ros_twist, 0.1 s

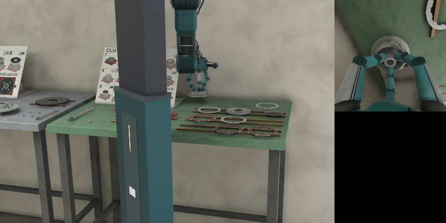R 411 378 922, 0 1 -100, -100 2 0, 22, tips 0 -19 151, 16 9 152, -17 10 151. Base. Camera -885 -1396 1404, 51 82 -26, 84 -54 -3

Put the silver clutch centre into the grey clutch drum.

twist: {linear: {x: 0.078, y: -0.078, z: 0.123}, angular: {x: -0.05, y: 0.06, z: 0.38}}
gripper: {position: 0.006}
thumb: {thumb_x: 0.000, thumb_y: 0.011, thumb_z: -0.010}
index: {index_x: -0.011, index_y: 0.000, index_z: -0.011}
middle: {middle_x: 0.011, middle_y: 0.000, middle_z: -0.011}
cmd_vel: {linear: {x: 0.000, y: 0.000}, angular: {z: 0.00}}
